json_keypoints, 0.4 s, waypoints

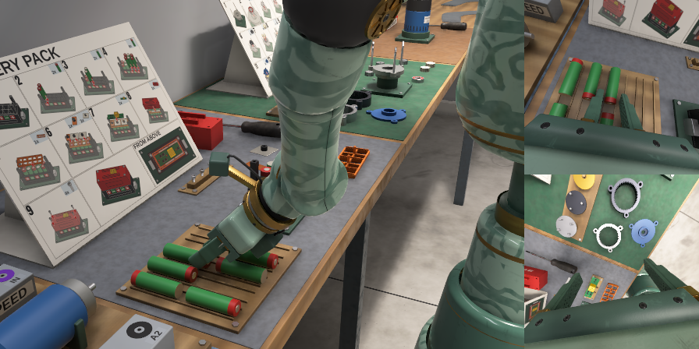R 465 -241 204, 0 0 -100, -71 -71 0, 110. L 362 414 23, 70 10 -70, 14 -99 -1, 29. Base. Camera -82 947 467, 50 -76 -42, -84 -55 0
{"right": {"points": [464.4, -241.2, 323.6, 510.7, -195.4, 203.7, 418.6, -287.1, 203.6]}, "left": {"points": [277.2, 401.4, 106.9, 365.0, 389.3, 22.4, 358.4, 437.8, 22.8]}, "base": [0.0, 0.0, 0.000]}

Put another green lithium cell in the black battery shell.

{"right": {"points": [464.3, -241.2, 323.7, 510.6, -195.4, 203.8, 418.5, -287.1, 203.6]}, "left": {"points": [277.5, 400.8, 104.8, 364.1, 397.1, 20.2, 359.7, 428.8, 20.5]}, "base": [-0.1, 0.0, 0.000]}
